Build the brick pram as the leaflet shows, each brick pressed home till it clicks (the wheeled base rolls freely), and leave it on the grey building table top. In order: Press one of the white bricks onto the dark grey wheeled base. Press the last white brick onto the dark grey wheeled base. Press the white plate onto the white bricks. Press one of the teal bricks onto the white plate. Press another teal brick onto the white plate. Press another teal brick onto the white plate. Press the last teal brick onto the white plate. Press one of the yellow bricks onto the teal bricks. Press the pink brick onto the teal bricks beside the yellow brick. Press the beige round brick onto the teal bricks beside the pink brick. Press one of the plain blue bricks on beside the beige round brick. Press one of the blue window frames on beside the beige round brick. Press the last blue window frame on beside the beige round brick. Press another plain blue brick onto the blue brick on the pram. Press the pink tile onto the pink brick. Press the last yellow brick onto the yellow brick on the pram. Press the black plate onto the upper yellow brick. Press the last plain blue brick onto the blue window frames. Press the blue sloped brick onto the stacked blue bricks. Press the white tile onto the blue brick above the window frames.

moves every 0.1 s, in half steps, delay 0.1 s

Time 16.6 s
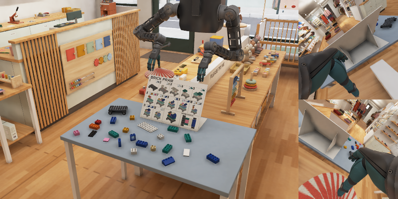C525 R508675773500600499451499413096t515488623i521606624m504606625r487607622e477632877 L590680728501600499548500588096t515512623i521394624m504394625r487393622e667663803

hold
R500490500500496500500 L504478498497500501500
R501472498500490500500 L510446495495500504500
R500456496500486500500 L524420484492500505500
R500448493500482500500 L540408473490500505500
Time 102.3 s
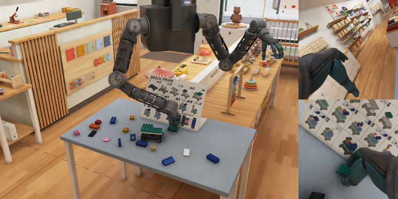C525 R535732643498600501541500591047t515515624i524578625m506578626r490541566e451653649 L670620645511594467470535589096t515512623i521394624m504394625r487393622e632654731

Ri500495500m500494500
Rt500504500i500495500m500494500
Ri500495500m500494500
Rt500503500i500495500m500494500
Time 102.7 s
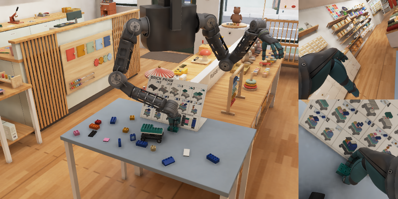C525 R535732643498600501541500591034t515521624i524571625m506570626r490541566e451653649 L670620645511594467470535589096t515512623i521394624m504394625r487393622e632654731

Rt500503500i500495500m500494500
Rt500499500i500495500m500499499
Ri500495500
Rt500508499i500497499m500495498
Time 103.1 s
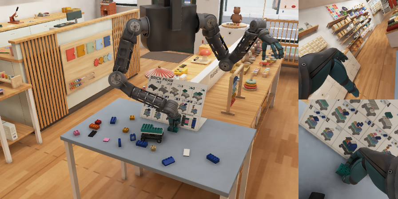C525 R535732643498600501541500591030t515521624i524565626m506566625r490541566e451653649 L670620645511594467470535589096t515512623i521394624m504394625r487393622e632654731

Rt502522495i499493498m500489497r500500498
Rt503534489i498487495m500484494r500500497
R500496500499500502500t503535488i498485495m499484493
R500480500496498502500i497483494m499482492r500500497
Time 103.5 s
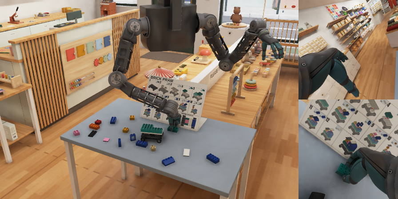C525 R535732643498600501541500591026t515524624i524565625m507564625r490541563e451653649 L670620645511594467470535589096t515512623i521394624m504394625r487393622e632654731

R500460500493496503500r500500497
R493438496487492506500t503534487
R484422492480490509500i498484494r500500497
R469418481475488510500
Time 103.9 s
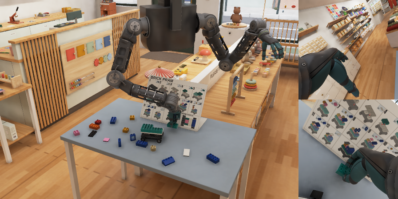C525 R534724643495600496538506592025t515524624i523564625m506564625r490541561e449651647 L670620645511594467470535589096t515512623i521394624m504394625r487393622e632654731

R452426470473486509500
R436446458473486509500r500501498
R430466454473486509500
R433484456476488509500
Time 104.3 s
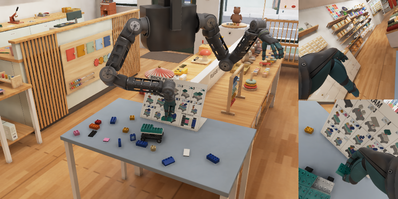C525 R523708635490596474527528592025t515524624i523564625m507564625r490541558e440644643 L670620645511594467470535589096t515512623i521394624m504394625r487393622e632654731

R443498462480490506500r500501499
R459512472486492503500
R475520484492494502500
R490516494494498501500
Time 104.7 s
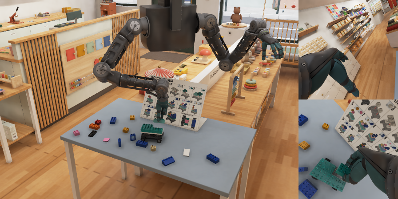C525 R512708628489591461520541589025t515524624i523564625m507564625r490542556e432637642 L670620645511594467470535589096t515512623i521394624m504394625r487393622e632654731

hold
hold
R500500500
hold
R500506500
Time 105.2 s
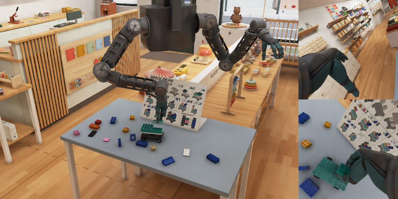C525 R511710627488590459519543588025t515524624i523564625m507564625r490542556e431637643 L670620645511594467470535589096t515512623i521394624m504394625r487393622e632654731

R500510500500498500500
R502512501
R503512499501496498500
R503512499
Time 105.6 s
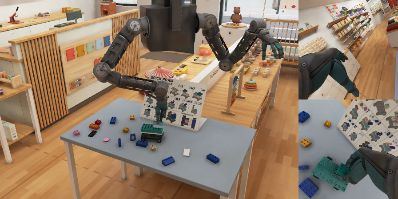C525 R511712627489590459518543589025t515524624i523564625m507564625r490542556e431638643 L670620645511594467470535589096t515512623i521394624m504394625r487393622e632654731

R500512500
R499512502
R499512502
R500510500
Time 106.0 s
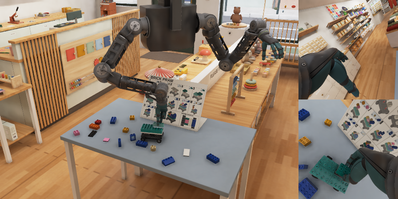C525 R511714627490591459517542589025t515524624i523564625m507564625r490542556e432638643 L670620645511594467470535589096t515512623i521394624m504394625r487393622e632654731

R497510501
R496508500
R496506500
R498504496i499485495m499482492r500501499
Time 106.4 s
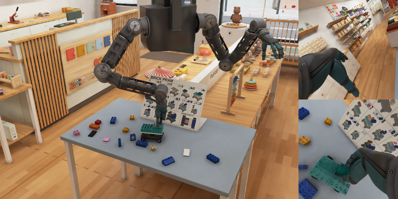C525 R511716627490591459518542589025t515524624i523564625m507564625r490542556e432639644 L670620645511594467470535589096t515512623i521394624m504394625r487393622e632654731

R500502496
hold
hold
hold
